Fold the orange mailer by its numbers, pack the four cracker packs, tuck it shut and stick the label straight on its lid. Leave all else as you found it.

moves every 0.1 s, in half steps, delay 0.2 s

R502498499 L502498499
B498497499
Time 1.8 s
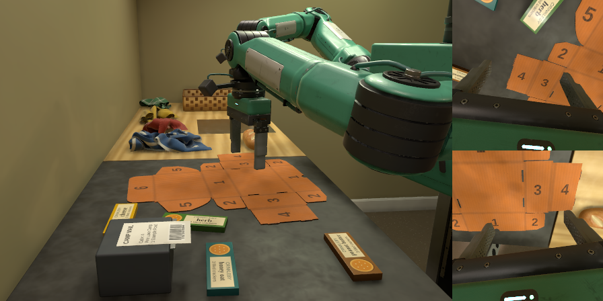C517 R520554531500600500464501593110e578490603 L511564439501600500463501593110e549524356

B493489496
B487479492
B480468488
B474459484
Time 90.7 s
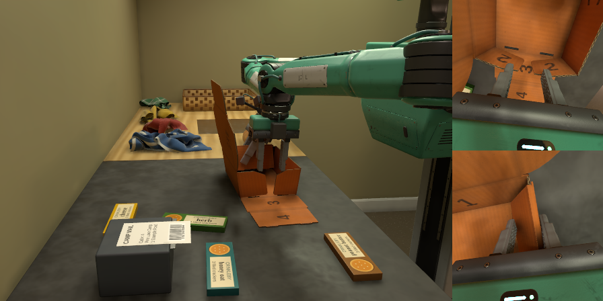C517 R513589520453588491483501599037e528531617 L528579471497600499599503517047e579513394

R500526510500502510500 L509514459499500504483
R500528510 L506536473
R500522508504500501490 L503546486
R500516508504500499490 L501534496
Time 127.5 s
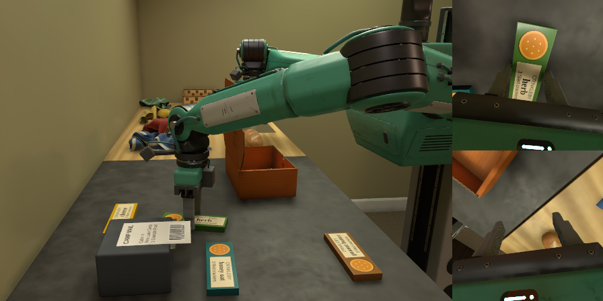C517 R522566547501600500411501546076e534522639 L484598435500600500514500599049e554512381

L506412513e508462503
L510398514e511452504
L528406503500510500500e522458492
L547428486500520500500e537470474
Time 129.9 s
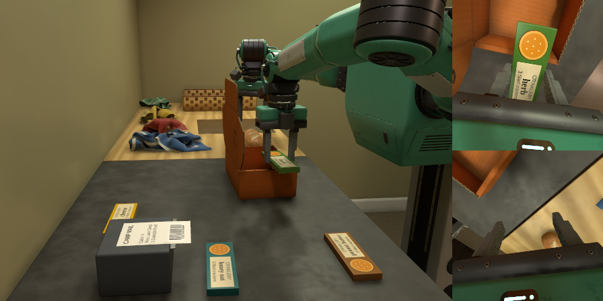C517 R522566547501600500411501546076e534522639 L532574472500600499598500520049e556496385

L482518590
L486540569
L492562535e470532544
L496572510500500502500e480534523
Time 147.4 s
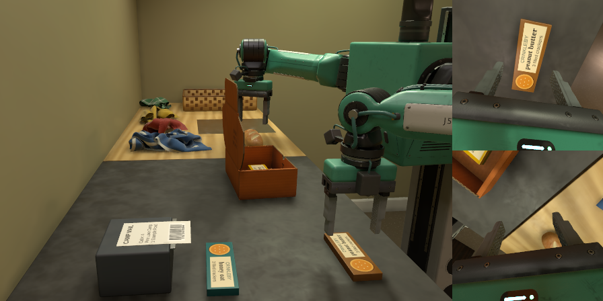C517 R522566547501600500411501546076e534522638 L557586405500600500599500511075e630525347

L504520501498500500500
L504540501498500500497
L504546501
L502540500
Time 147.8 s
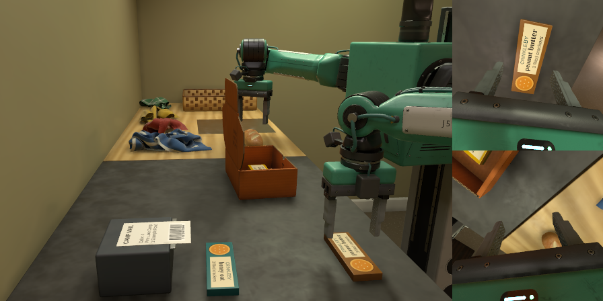C517 R522566547501600500411501546076e534522638 L558589405500600499599500511075e630525347

L502530502
L502522502
L502510500
L502502500500500500497
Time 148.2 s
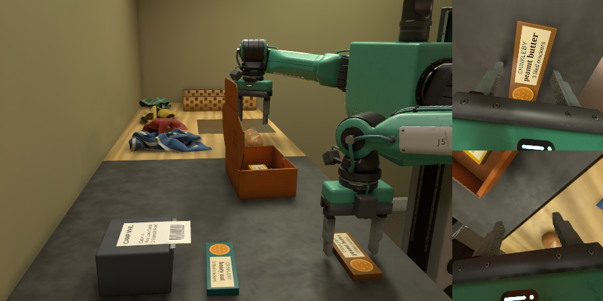C517 R522566547501600500411501546076e534522638 L558597405500600499599500511073e628526347

hold
L502498502500500500497
hold
L502498500500500500497
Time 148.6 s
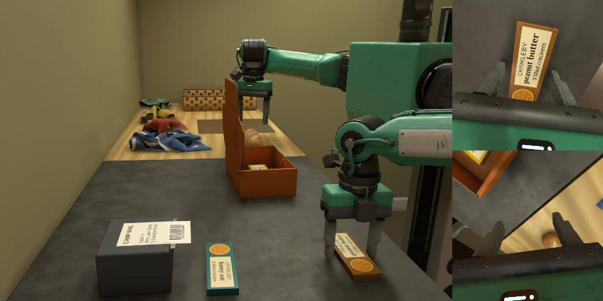C517 R522566547501600500411501546076e534522638 L558598405500600499599500511066e628526347

L502498500
L502498500500500500497
hold
L502498502500500500497
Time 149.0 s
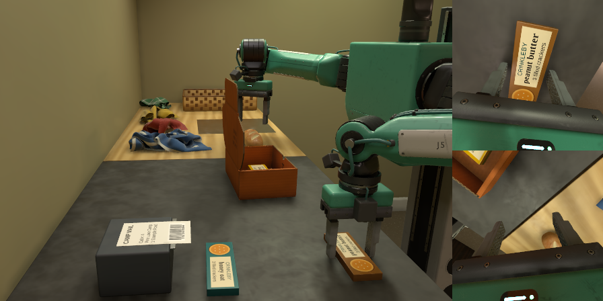C517 R522566547501600500411501546076e534522639 L558598405500600500599500511060e628526347

hold
L502498500498500502497
hold
L502500500500500500497
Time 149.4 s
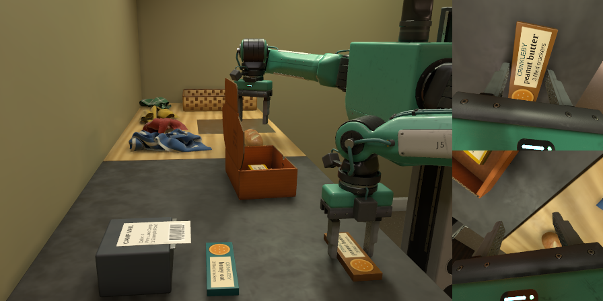C517 R522566547501600500411501546076e534522639 L558598405500600499599500511054e628526347

hold
L500498502500500500497
hold
hold
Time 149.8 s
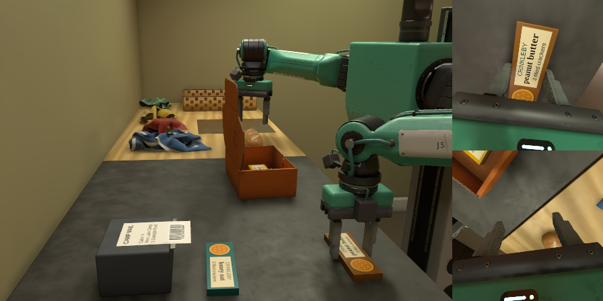C517 R522566547501600500411501546076e534522639 L558598405500600499599500511050e628526347

L502498500
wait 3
L502474500
L502448500
L504420503
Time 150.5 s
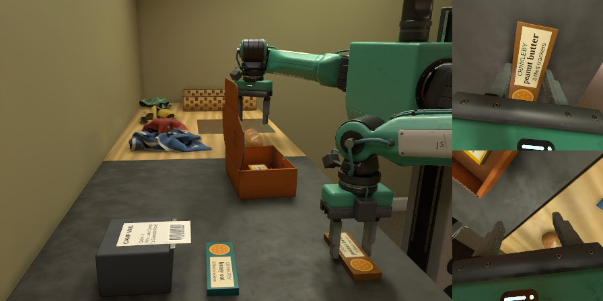C517 R522566547501600500411501546076e534522638 L558598405500600499599500511049e628526347

L501404506
L491408527e469464503
L481428554500498500500e432450507
L470460580e400438513
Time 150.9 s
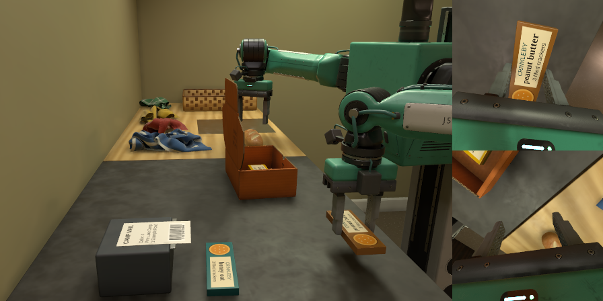C517 R522566547501600500411501546076e534522638 L558583405499600499599501511049e630525347

L465486596500498498500
L462498601500496498500
L462498601
L462500601
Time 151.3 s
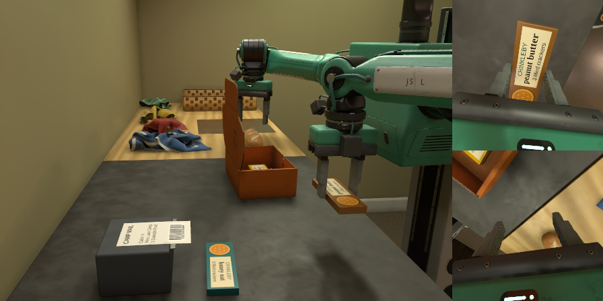C517 R522566547501600500411501546076e534522638 L552574420500600499599500512049e611513349

L462500601502498502500e382458561
L462500601502496502500e387462570
L460498601e392468575
L462498601502498500500e399478578
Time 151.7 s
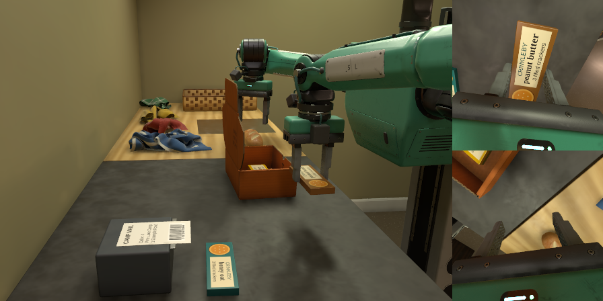C517 R522566547501600500411500546076e534522638 L544574440500600499599500514049e585503360

L464498601502498500500e407482583
L466498602e414486589
L470498602500498500500e419488592
L474498603e427492593
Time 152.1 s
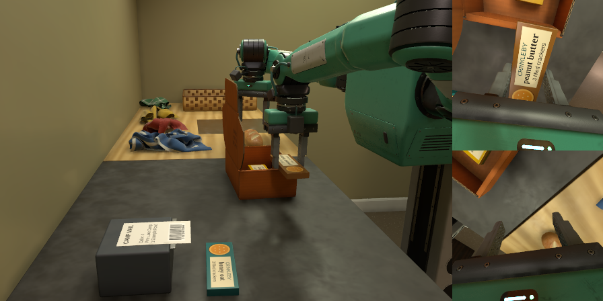C517 R522566547501600500411501546076e534522638 L535574461500600499599500516049e564497376

L476498603e435494592
L477500601e442502591
L480506594e450504589
L486530569
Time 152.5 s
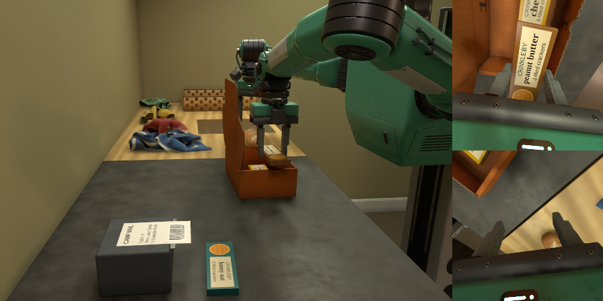C517 R522566547501600500411501546076e534522638 L529574483500600498598500517049e548495397

L492554537
L496562511
L500556502
L502542498
